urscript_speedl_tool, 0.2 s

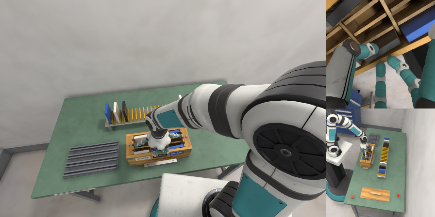R -18 683 290, 0 100 0, 23 0 -97, 24, tips 0 -20 147, 110 -36 131, 11 16 147, -11 16 146, -107 -35 134. Base. Camera 826, 0 79 62, 100 0 0

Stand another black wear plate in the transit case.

speedl(in_tool([0.002, 0.004, -0.001, 0.00, 0.00, 0.07]), a=5)
rq_move(205)
set_thumb([0.000, -0.027, 0.000])
set_index([0.000, 0.000, 0.000])
set_middle([0.015, 0.019, 0.000])
set_ring([-0.015, 0.022, 0.000])
set_little([-0.008, -0.003, -0.008])
set_base([0.000, 0.000, 0.00])
